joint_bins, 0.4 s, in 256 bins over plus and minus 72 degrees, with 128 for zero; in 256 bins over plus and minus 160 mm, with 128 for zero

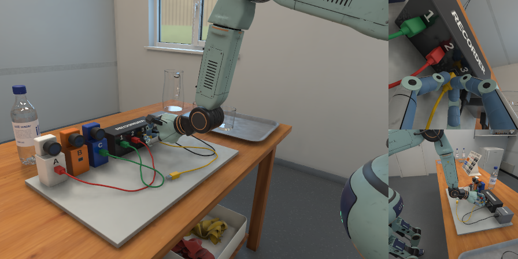R joints 3 59 104 -1 -54 61, 658 -35 69, 90 -4 -44, 18 -88 44, 5, tips 0 -14 145, 2 3 141, -12 8 145. Torso joints 291. Base. Camera 95 548 389, 52 -78 -34, -82 -56 5

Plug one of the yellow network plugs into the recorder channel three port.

128 130 123 128 132 128 24 128 131 125 124 126 125 131 127 124 128 128 128 128
